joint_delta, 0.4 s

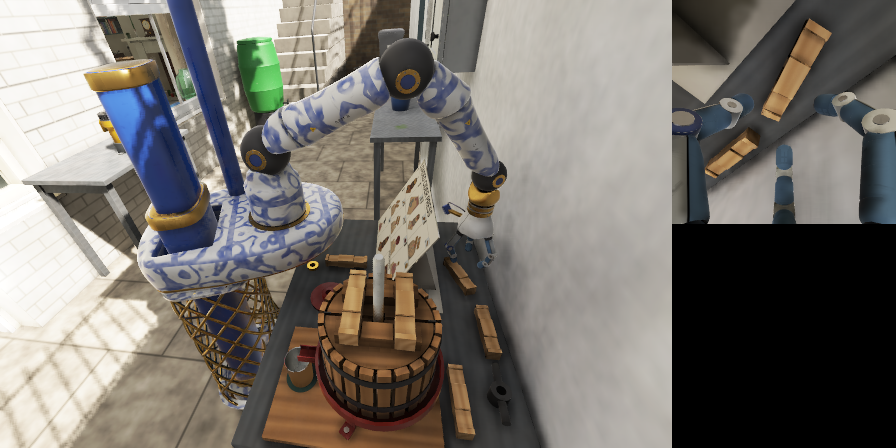R joints 25 57 17 91 -25 37 7, 552 -114 107, -1 0 -100, 100 -5 -1, 62, tips 0 -39 146, 33 20 146, -33 20 146. Torso joints 507. Base. Camera 117 -675 701, 10 80 -58, 98 -18 -8

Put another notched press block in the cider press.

R466559484469482459503499t500500500i499499500m501500500 B500500500
